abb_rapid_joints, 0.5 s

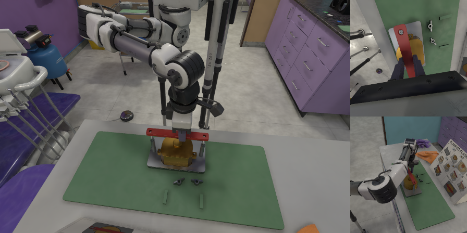R joints 27 110 -88 104 110 -87 149, 672 222 143, -1 0 -100, 95 30 -1, 24. Torso joints 633. Base. Camera 965 336 565, -61 -29 -74, -41 91 -1
MoveAbsJ [26.7,109.6,-88.5,103.7,109.8,-87.1,149.1], vmax, fine, tool0;
g_MoveTo 23.7;
Set_torso [632.6];
Set_base [0.0,0.0,0.0];

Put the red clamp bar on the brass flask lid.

MoveAbsJ [26.4,108.7,-89.5,104.2,108.6,-86.2,149.6], vmax, fine, tool0;
g_MoveTo 14.6;
Set_base [0.0,-0.1,0.0];
